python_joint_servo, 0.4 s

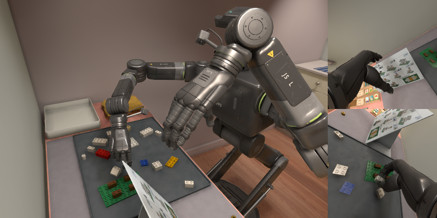R joints 99 33 -98 86 106 -47 -22, 553 -51 73, 0 2 -100, 35 94 1, 10, tips 16 36 124, 24 61 125, 6 60 125, -10 42 56, -22 42 51. L joints 111 42 -51 90 71 -111 38, 525 258 397, 0 0 -100, -100 0 0, 96, tips 15 12 123, 21 -106 124, 4 -106 125, -13 -107 122, -28 -104 102. Torso joints 206. Base. Camera 782 545 656, -48 -73 -48, -84 54 2
right.servo_j([1.731, 0.578, -1.713, 1.509, 1.846, -0.822, -0.390])
right.gripper.move(0.010)
right.move_thumb(0.016, 0.036, 0.124)
right.move_index(0.024, 0.061, 0.125)
right.move_middle(0.006, 0.060, 0.125)
right.move_ring(-0.010, 0.042, 0.056)
right.move_little(-0.022, 0.042, 0.051)
left.servo_j([1.929, 0.740, -0.890, 1.568, 1.242, -1.937, 0.659])
left.gripper.move(0.096)
left.move_thumb(0.015, 0.012, 0.123)
left.move_index(0.021, -0.106, 0.124)
left.move_middle(0.004, -0.106, 0.125)
left.move_ring(-0.013, -0.107, 0.122)
left.move_little(-0.028, -0.104, 0.102)
torso.move(0.206)
base.move(0.000, 0.000, 0.000)

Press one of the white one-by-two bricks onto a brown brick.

right.servo_j([1.647, 0.450, -1.585, 1.281, 2.014, -1.027, -0.830])
right.gripper.move(0.000)
right.move_thumb(0.018, 0.058, 0.116)
right.move_index(0.022, 0.050, 0.121)
right.move_middle(0.006, 0.049, 0.120)
right.move_ring(-0.010, 0.043, 0.056)
right.move_little(-0.021, 0.042, 0.051)
